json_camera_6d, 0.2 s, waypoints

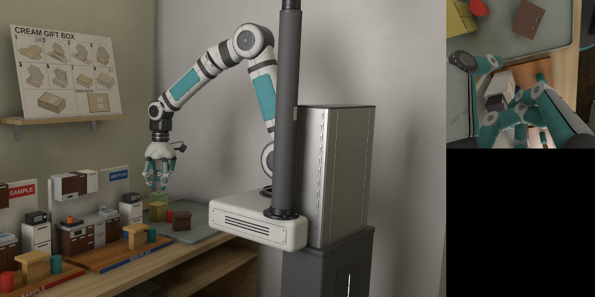R -217 122 1590, -3 99 13, -19 12 -97, 56, tips 0 -51 146, -13 4 121, 16 23 147, -17 23 146, 20 7 93. Base. Camera 534, 3 -99 -14
{"arm": {"position": [-0.217, 0.122, 1.590], "rotation": [0.980, 0.054, -0.190, -0.195, 0.121, -0.973], "gripper": 0.056, "thumb": [0.000, -0.051, 0.146], "index": [-0.013, 0.004, 0.121], "middle": [0.016, 0.023, 0.147], "ring": [-0.017, 0.023, 0.146], "little": [0.020, 0.007, 0.093]}, "base": [0.000, 0.000, 0.000]}

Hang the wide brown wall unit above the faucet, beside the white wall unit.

{"arm": {"position": [-0.187, 0.146, 1.612], "rotation": [0.995, 0.018, 0.095, 0.091, 0.139, -0.986], "gripper": 0.056, "thumb": [0.000, -0.052, 0.146], "index": [-0.015, 0.005, 0.119], "middle": [0.016, 0.023, 0.146], "ring": [-0.017, 0.024, 0.146], "little": [0.020, 0.007, 0.094]}, "base": [0.000, 0.000, 0.000]}
